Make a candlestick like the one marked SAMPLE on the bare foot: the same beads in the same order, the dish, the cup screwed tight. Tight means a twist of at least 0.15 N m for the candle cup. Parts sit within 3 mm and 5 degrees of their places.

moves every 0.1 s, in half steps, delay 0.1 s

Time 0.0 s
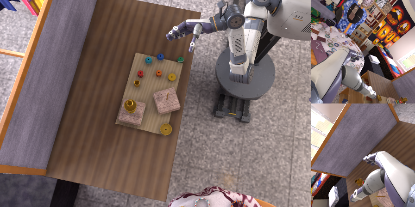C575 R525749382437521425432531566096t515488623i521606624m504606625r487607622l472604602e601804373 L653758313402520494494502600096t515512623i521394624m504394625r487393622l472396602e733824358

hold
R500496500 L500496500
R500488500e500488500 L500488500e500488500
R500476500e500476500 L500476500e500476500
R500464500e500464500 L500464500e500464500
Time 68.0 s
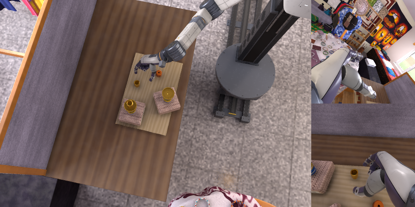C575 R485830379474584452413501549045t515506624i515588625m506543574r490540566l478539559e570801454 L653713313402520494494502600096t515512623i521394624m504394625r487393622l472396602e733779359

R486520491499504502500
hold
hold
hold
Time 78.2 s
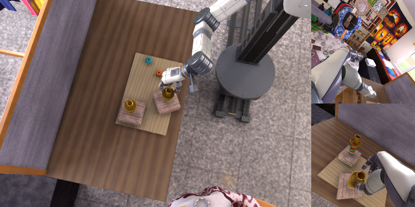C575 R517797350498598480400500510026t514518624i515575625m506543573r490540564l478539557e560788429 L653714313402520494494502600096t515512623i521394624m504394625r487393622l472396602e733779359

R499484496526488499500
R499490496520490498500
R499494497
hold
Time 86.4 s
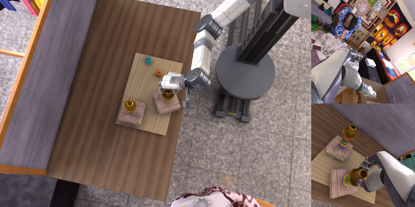C575 R517803350500600500405500531019t514528625i525563626m505562625r490543556l478541551e562784417 L653714313402520494494502600096t515512623i521394624m504394625r487393622l472396602e733779359

R497500497500504500500t507534486m501488494
R497500497500508500500t506531488i496484494m501490495
R495500496501516498500t506529490i497485495m500491496
R494498492501522498500t506527490i497486495e519496464
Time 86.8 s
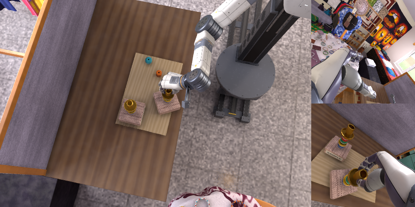C575 R517803350500600499406500535019t514528625i524563626m506562625r490543556l478541551e562783416 L653713313402520494494502600096t515512623i521394624m504394625r487393622l472396602e733779359

R494496492500528500500t506526491m500492496e561512435
R498500495503534499500t506525492i497486496m500492497e577512425
R503500499503536499500t506524492i498486496e567498430
R501500498503544499500m500492497e554480430
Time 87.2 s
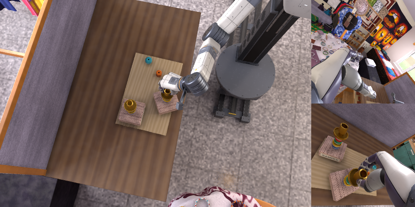C575 R516803350501600499416501553020t515528625i524564626m505562625r490543556l478541551e574785404 L653713313402520494494502600096t515512623i521394624m504394625r487393622l472396602e733779359

R499500497502552501500t505524492e552466425
R499500497503558499500e542448424
R499500497503558499500t505523492i497487495m500493497e531436430
R499500496503542499500
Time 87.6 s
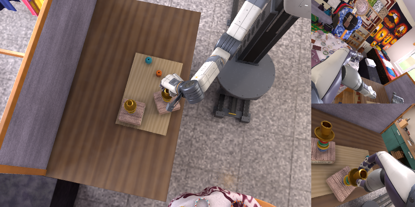C575 R516803350500600499436501577020t515528625i524563626m506562625r490543556l478541551e581780393 L653713313402520494494502600096t515512623i521394624m504394625r487393622l472396602e733779359

Rt505524493i498488496
R499500497500504500500t505523493
hold
hold
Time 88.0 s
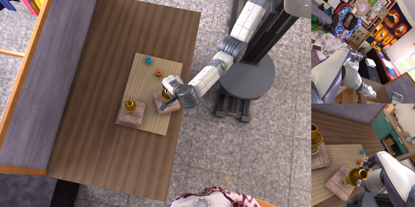C575 R516803350500600500452500588020t515528625i524564626m505562625r490543556l478541551e583774387 L653713313402520494494502600096t515512623i521394624m504394625r487393622l472396602e733779359

R498502499500500500500
hold
hold
hold
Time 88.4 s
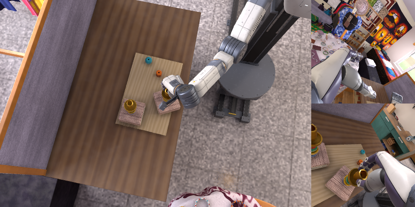C575 R517803350499600499452500588020t514527625i524563626m505562625r490543556l478541551e583774387 L653713313402520494494502600096t515512623i521394624m504394625r487393622l472396602e733779359

hold
R497500497501494498500t503513497i499493498m500497499
R495498496501490498500t500501500i500499500m500499500e506498496
R497498497501484498500t500498500i500502500m500502500
R499500496501476498500t501497500i500504500m500504500e517514500
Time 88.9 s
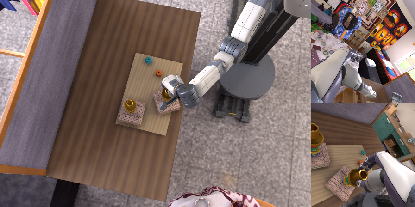C575 R516803350500600499449501586023t513525625i524563626m505563625r490543556l478541551e584775387 L653713313402520494494502600096t515512623i521394624m504394625r487393622l472396602e733779359

R501500496503460499500t502496500i500509500m500507500r500499502l500499501
R501500496503444499500t502497499i500507500m501507500r500498503l500499503
R501500498501420498500t501499499i500504499r500497504e510564550
R503500499501400498500t501501499r500499506l501499505
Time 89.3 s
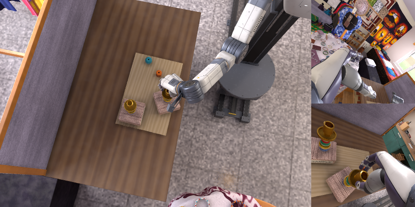C575 R516803349501600500420501560035t515521624i524571626m506570625r490541559l478540553e588784393 L653714313402520494494502600096t515512623i521394624m504394625r487393622l472396602e733779359

R502500501500388500500t500502500
R502500501500386500500r500500504l500500503e489560579
R500500500500386500500i500499500l500500502
R501500498498386499500r500500502l500500502
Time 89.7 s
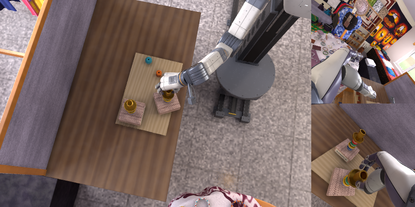C575 R516803350500600501400500494033t515523624i524571625m506571625r490540564l478540557e587794404 L653713313402520494494502600096t515512623i521394624m504394625r487393622l472396602e733779359

R500500500498388499500
R500500500499386497500r500500501
R500500500501386498500
R498502499499386497500
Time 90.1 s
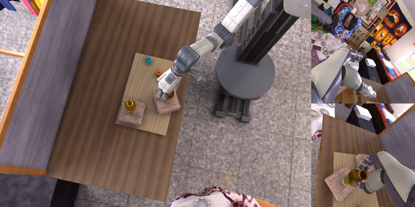C575 R516803349499600502442501419033t515523624i524570625m506571625r490540566l478540559e576797419 L653713313402520494494502600096t515512623i521394624m504394625r487393622l472396602e733779359

R498502499499386497500
R500500500499386497500
R500500500499386497500
R500498500499388496500e440424472
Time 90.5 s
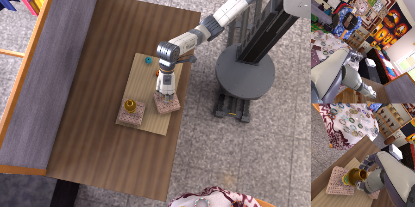C575 R516803349498600501518501402033t515523624i524570625m506571625r490540566l478540559e563788423 L653713313402520494494502600096t515512623i521394624m504394625r487393622l472396602e733779359

R500498500501386496500
R500498500501390498500
R497500501499408497500
R499498502499432497500
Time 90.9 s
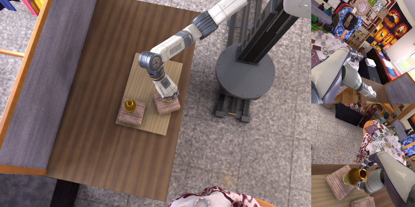C575 R516803349499600500580501440033t515523624i524570625m506571625r490540566l478540559e553769413 L653714313402520494494502600096t515512623i521394624m504394625r487393622l472396602e733779359

R499498502500462500500
R500498500500486500500
R500500500
hold
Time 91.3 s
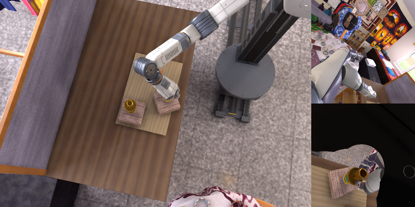C575 R516802349499600500589500455033t515523624i524570625m506571625r490540566l478540559e552763410 L653714313402520494494502600096t515512623i521394624m504394625r487393622l472396602e733779359

hold
R502500501500504500500t500505500i500497500m500496500
R502500501500508500500
R503500503500516500500t500505500i500497500m500496500
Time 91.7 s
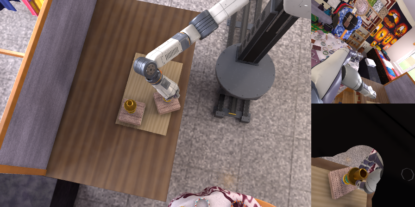C575 R516803349499600500588500452027t515526624i524568625m506568625r490540566l478540559e552764411 L653714313402520494494502600096t515512623i521394624m504394625r487393622l472396602e733779359

R502500501500524500500t500504500i500497500m500496500
R502502501500538500500t500499500i500497501m500496501
R502500501500554500500t500499500i499496500m500501500
R502502501500578500500t501508498i499499499m500498498r500500499
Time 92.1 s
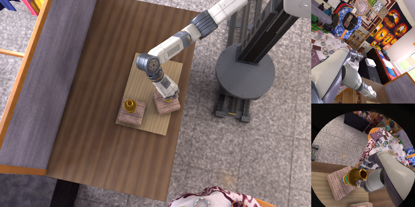C575 R517803350499600500576500436025t515526625i524566626m506566626r490540566l478540559e553770414 L653714313402520494494502600096t515512623i521394624m504394625r487393622l472396602e733779359

R500502500500598500500t502517496i499496498m500494497r500500497l501500498e545586541
R498500499500612500500t502522494i499492498m499491497
R501500498500616500500t503519494r500500497l501500497
R503500499500614500500t503519494i498490497m500491497r500500497e564562512
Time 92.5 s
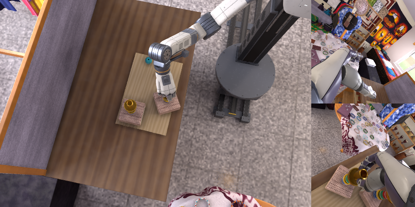C575 R516803350500600501518501402020t514530624i524566625m506565624r490540563l479540557e561786422 L652713313402520494494502600096t515512623i521394624m504394625r487393622l472396602e733779359

R503500499499614502500m500492497l500500498
R501500496499612502500r500500497l500500498
R501500496502614501500l500501498
R499500497500614500500
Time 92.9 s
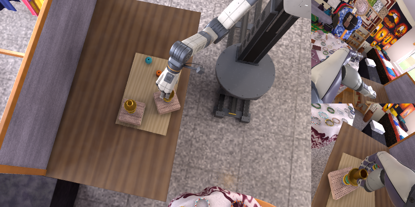C575 R517803350500600500442500419020t514530624i524566625m506564624r490540560l479540554e574797423 L653714313402520494494502600096t515512623i521394624m504394625r487393622l472396602e733779359

R499500496502614501500r500501497l500501498
R499498496502614501500
R499498497502610501500
R499498497502584501500r500501499l500501498
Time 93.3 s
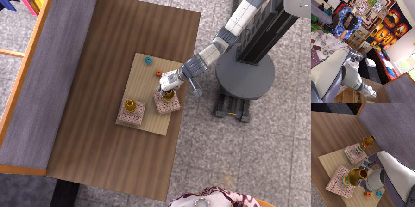C575 R517803350501600499401501485020t514529624i524566625m506564624r490541557l478541552e584797412 L653714313402520494494502600096t515512623i521394624m504394625r487393622l472396602e733779359

R499498497504556501500
R499498497504542501500
R499500502500496500500r499501499
hold
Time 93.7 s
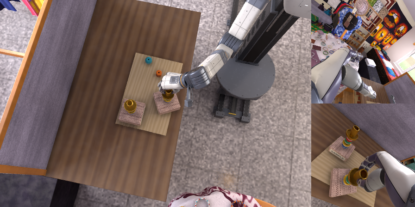C575 R517803350501600500402501520020t514529624i523566625m506564624r490542556l478542551e587793403 L653714313402520494494502600096t515512623i521394624m504394625r487393622l472396602e733779359

hold
R498500499
hold
R498500499500502500500t501521493i499489497r500501500
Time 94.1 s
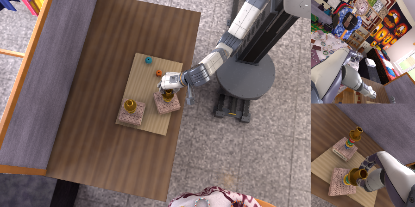C575 R517803350501600499401501514020t515529624i523566625m506563624r489542556l478542551e587794404 L653714313402520494494502600096t515512623i521394624m504394625r487393622l472396602e733779359

R498500499500512500500t502527490i498486496m500489496
R498500499502526501500t501524492i498488497m500491497
R498500499502534501500t502528490i498486496m500489496
R500500500502536501500t504531487i498485495m500488494
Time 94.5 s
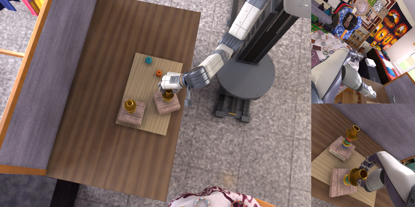C575 R517803350501600500403501525020t514529624i523565625m506563624r490543556l478542551e587793402 L653714313402520494494502600096t515512623i521394624m504394625r487393622l472396602e733779359

R500500500500526500500t505533486i498485495m500487494
hold
Rt505529489i498486496m499488495
Rt505532487i497485495m499486494
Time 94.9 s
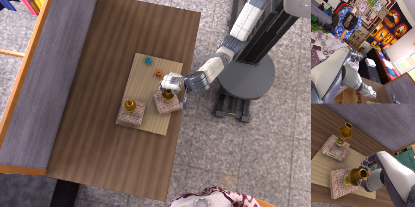C575 R517803350500600500408500539019t513530624i524565625m506564624r490543556l478542551e588790399 L653714313402520494494502600096t515512623i521394624m504394625r487393622l472396602e733779359

hold
Rt505528489i497486495m500488495
R497500501500504500500t504520493i499490497m500492497r500501499
R497500501500512500500t504516495i499492498m500494498
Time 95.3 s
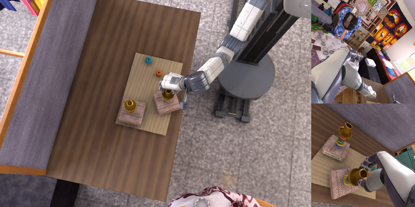C575 R517803350500600500408500539019t513530624i523565625m506563624r490543556l478542551e588790399 L653714313402520494494502600096t515512623i521394624m504394625r487393622l472396602e733779359

R498498499500518500500
R498498499500528500500t504519494i498492497m500493497
R498498499500542500500t503521494i498490497m500492497
R498498499500550500500t503521493
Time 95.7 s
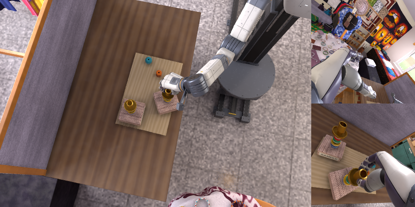C575 R517803350500600500415501553020t514529624i524565625m506563624r490544555l478542550e588787396 L653714313402520494494502600096t515512623i521394624m504394625r487393622l472396602e733779359

R498498499500548500500i499491497
R497498501500544500500
R497498501500550500500t505520494
R497498501500548500500
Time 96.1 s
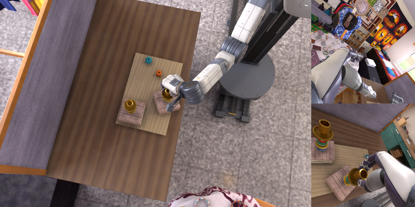C575 R517803350500600500437501578020t513529624i524565625m506564625r490544555l478542550e586780390 L653714313402520494494502600096t515512623i521394624m504394625r487393622l472396602e733779359

R497498501500530500500
hold
hold
R497498501500496500500t504517495i499493498m500494497
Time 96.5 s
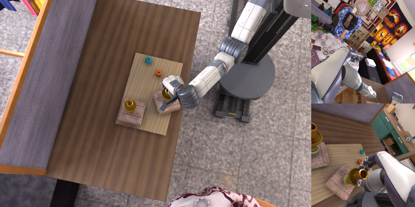C575 R517803350500600500452501588020t514529624i524565625m506563625r490544555l478542550e584774387 L653714313402520494494502600096t515512623i521394624m504394625r487393622l472396602e733779359

R497498501500492500500t501507498i499497499m500497499
R497498501500484500500t500499500i500501500m500501500
R497498501500476500500t500497500i500503500m500503500
R498498499500462500500t500496500i500505500m500505500
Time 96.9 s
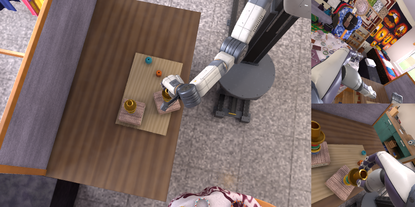C575 R517803350501600500446501584023t514527625i524566625m506564625r490544555l478542550e585775387 L653714313402520494494502600096t515512623i521394624m504394625r487393622l472396602e733779359

R500500500500446500500m500505500
R502502501500420500500i500501500m500503500
R502502501500400500500t500498500m500502500r500498504l500499503
R500500500499390502500t501499500i500500501r500499504
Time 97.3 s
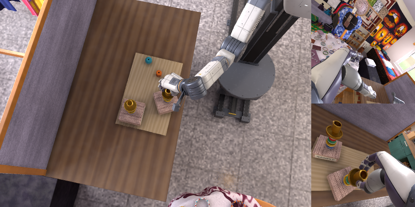C575 R517803350501600500410501543031t514523624i524569625m506569625r490543556l478542551e588788397 L653714313402520494494502600096t515512623i521394624m504394625r487393622l472396602e733779359

R499500502499386502500m500501501r500499505l501498506
R499500502500386500500i500501500l501499503e476544579
R500500500500386500500r500497504l501498503
R498500499500386500500r500498504l501499503
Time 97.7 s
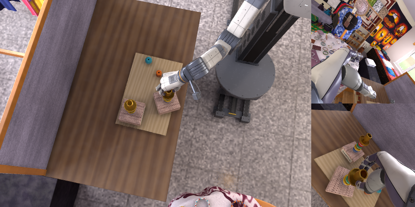C575 R517803350500600501403500475032t515523624i524570625m506570625r490542561l478540556e587796408 L653713313402520494494502600096t515512623i521394624m504394625r487393622l472396602e733779359

R498500499498386499500
R497500501499386497500r500500502
R499500502499386497500r500500502l500500501
R499502502499388497500l500500501
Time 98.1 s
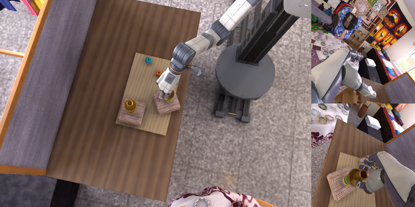C575 R517803350499600501460501408032t515523624i524570625m506570626r490540565l479539559e573796422 L653713313402520494494502600096t515512623i521394624m504394625r487393622l472396602e733779359

R497500501499388497500
R498500499499386497500e434436487
R498500499499386497500
R500500500501386496500
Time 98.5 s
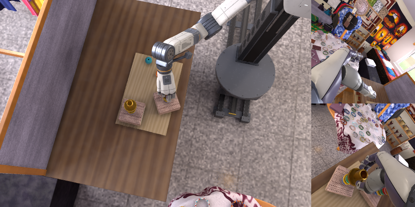C575 R517803349499600500537501407032t515523624i524571625m506570626r490540566l479539559e560784421 L653713313402520494494502600096t515512623i521394624m504394625r487393622l472396602e733779359

R497498501501390498500
R499498502501408498500
R499498502499432497500
R500498500500462500500
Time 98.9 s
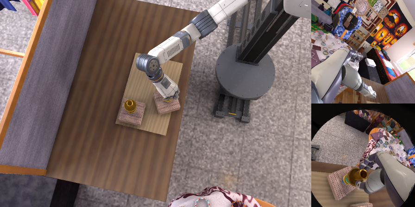C575 R517803350500600500584501445032t515523624i524571625m506570626r490540566l479539559e553769414 L653714313402520494494502600096t515512623i521394624m504394625r487393622l472396602e733779359

hold
R499500502500498500500
hold
hold
